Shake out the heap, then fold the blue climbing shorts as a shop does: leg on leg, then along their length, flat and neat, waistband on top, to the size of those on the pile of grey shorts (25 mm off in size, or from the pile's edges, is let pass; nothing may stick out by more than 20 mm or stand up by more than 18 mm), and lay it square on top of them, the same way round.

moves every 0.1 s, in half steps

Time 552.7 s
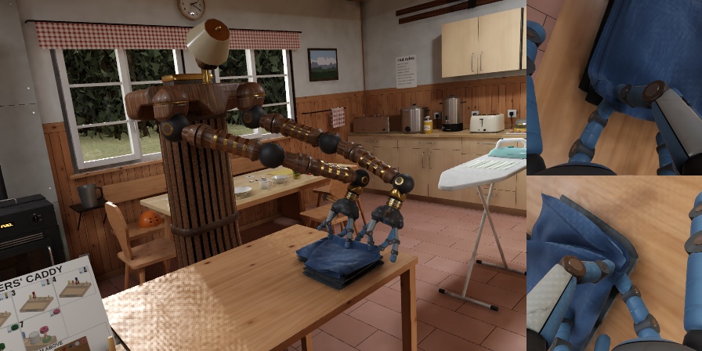C511 R567655648450585483580553529002t500488677i626500673m501510676r385500677e506556641 L600655607450585482420447472003t500512678i615500677m499490676r384500677e576556699

hold
hold
R494498501
Ri504500498m499463468r500500499 L495496504503500500500t500471478m501536469
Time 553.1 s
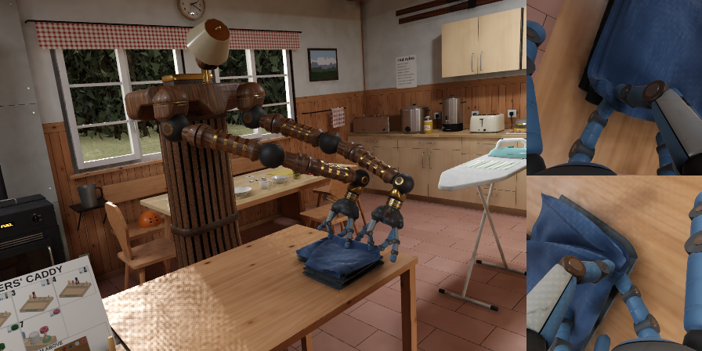C511 R567655649450585483580553529002t500488677i626500673m501510676r385500677e506556641 L600655607450585482420447472003t500512678i615500677m499490676r384500677e576556699

Rt500518486i505500496m499474479r492500496 Lt500481486i508500496m501525480r492500496
Rt500498496i507500495m499499495r483500491 Lt500501496i521500489m501501496r480500489
Rt500484501i513500490m499518502r477500486 Lt500516501i524500486m501483503r478500487
Rt500482502i513500490m499522504r480500487 Lt500518502i521500485m501479504r479500486
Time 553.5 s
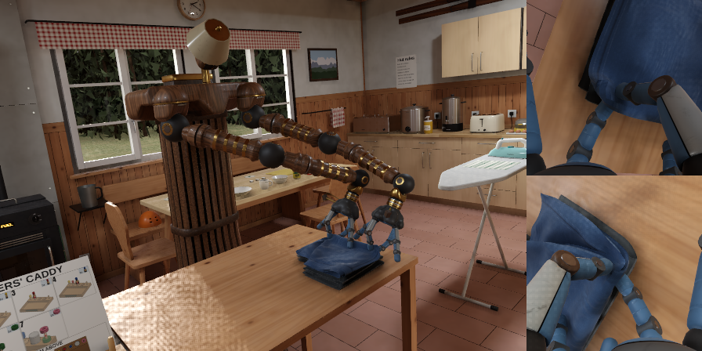C511 R567655649450585483580553529017t500480676i636500666m500516675r367500668e506556641 L600655607450585483420447471017t500520677i637500665m500483676r365500667e575556698

R494498501t500482503i512500491m499523505r485500488 L493496502t500518503i512500490m501478505r486500489
Rt500493502i508500494m500511503r490500492 Lt500507501i509500492m500490502
Rt500500501m500502501 Lt500501500i507500494
Rm500498500 Lt500498500
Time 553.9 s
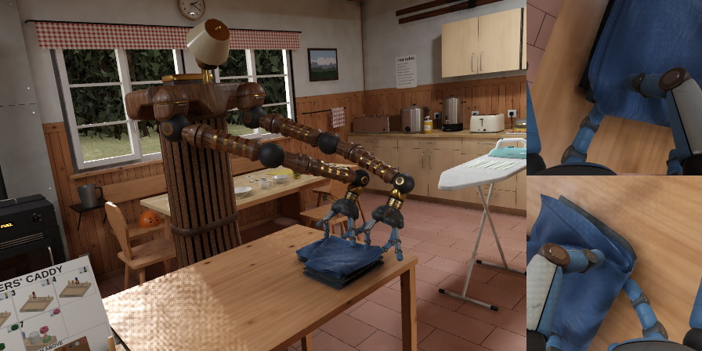C511 R567655649450585483580553529043t500469679i645500658m500532679r354500657e506556641 L600654607450585483420447471040t500532679i644500660m500471678r355500658e575556697

Lt500498500i504500496
Rm500498499 Li502500498m501496502
hold
Li503500497
Li503500497m501496503
hold
Lm501495503
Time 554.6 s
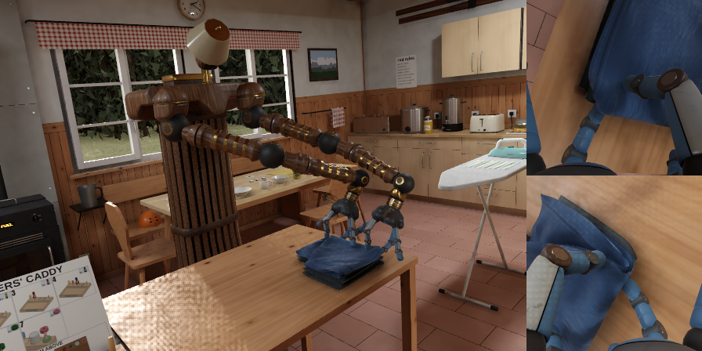C511 R567655649450585483580553529040t500470679i646500657m500530679r354500657e506556641 L600654607450585483420447471039t500530679i644500659m500472679r354500658e575556697

R494496501
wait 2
Lm500494502
hold
R499498502 L495498506
